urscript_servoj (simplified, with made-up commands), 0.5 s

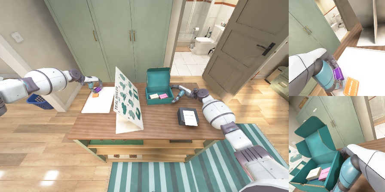R joints 32 35 -23 72 101 -49 -1, 740 -228 886, -7 86 -50, 100 8 -1, 119, tips 21 -21 147, 30 142 146, 6 141 148. L joints 82 50 -101 60 119 -32 -40, 816 438 882, 2 -1 -100, -84 54 -2, 45, tips 21 -26 153, 30 -92 155, 5 -93 154. Torso joints 567. Base. Head 0 47. Camera 110 0 1547, 68 0 -73, 0 -100 0
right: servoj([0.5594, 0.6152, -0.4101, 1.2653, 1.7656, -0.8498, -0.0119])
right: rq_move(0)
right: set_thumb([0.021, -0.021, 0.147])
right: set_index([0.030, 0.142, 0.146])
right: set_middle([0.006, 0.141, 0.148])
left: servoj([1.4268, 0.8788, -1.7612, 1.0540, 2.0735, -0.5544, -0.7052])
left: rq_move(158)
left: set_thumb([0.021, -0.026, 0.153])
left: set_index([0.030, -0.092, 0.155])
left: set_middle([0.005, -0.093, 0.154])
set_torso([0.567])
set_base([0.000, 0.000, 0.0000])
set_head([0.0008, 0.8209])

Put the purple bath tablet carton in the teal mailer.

right: servoj([0.5615, 0.6179, -0.4113, 1.2703, 1.7630, -0.8493, -0.0060])
right: set_thumb([0.021, -0.012, 0.150])
right: set_index([0.030, 0.138, 0.148])
right: set_middle([0.005, 0.137, 0.149])
left: servoj([1.6062, 0.9639, -1.8414, 1.2162, 1.9833, -0.6087, -0.5350])
left: rq_move(189)
left: set_thumb([0.022, -0.037, 0.151])
left: set_index([0.030, -0.083, 0.154])
left: set_middle([0.005, -0.090, 0.153])
set_base([0.000, 0.000, 0.0001])
